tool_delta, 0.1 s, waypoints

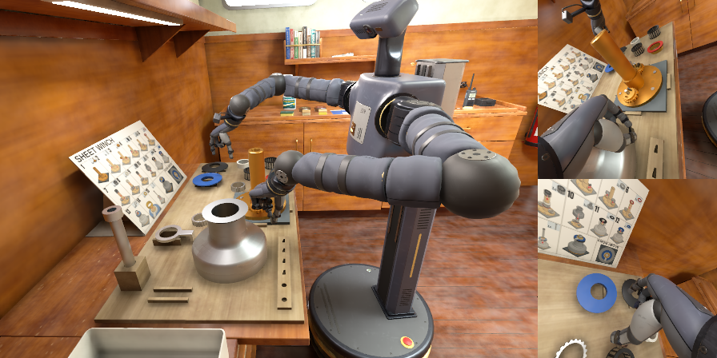R -204 376 1039, 0 100 0, -82 0 57, 53, tips 15 0 124, 15 93 126, 7 44 74, -10 41 66, -21 39 59. L -10 419 644, -1 100 6, 54 6 -84, 2, tips 16 -35 125, 16 -60 126, 7 -44 67, -10 -42 59, -22 -40 54. Base. Camera 510, -2 43 90, 100 4 0

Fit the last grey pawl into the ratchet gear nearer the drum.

R500499501500500500501t500500500i500500500m500500500r500500500l500500500 L503454495502501475499t501492498i501506498m500500500r500501501l501501501 B500500500
